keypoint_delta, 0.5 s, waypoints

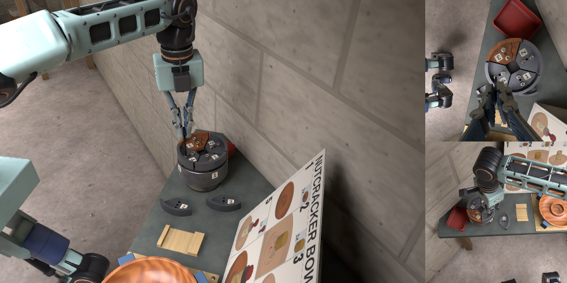R -75 486 655, 0 100 0, 97 0 23, 5. Base. Camera 674, -1 62 78, 100 1 0

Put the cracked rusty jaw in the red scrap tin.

R499480500485500496519500503 B500500500
